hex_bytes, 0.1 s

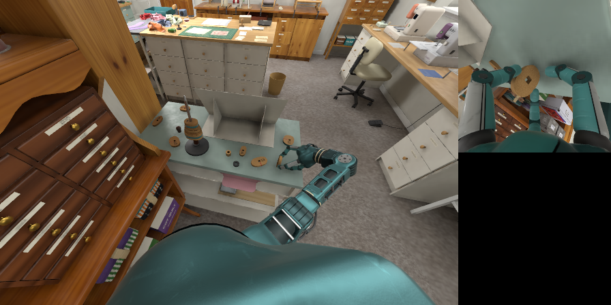R 257 601 402, -58 79 21, 8 31 -95, 49, tips 0 -35 152, 25 15 151, -30 17 152. Base. Head -24 52. Camera 1413, 0 79 61, 100 0 0

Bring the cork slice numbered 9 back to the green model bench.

800800800800800800C4C8008008008008008007F1814808800800800800800
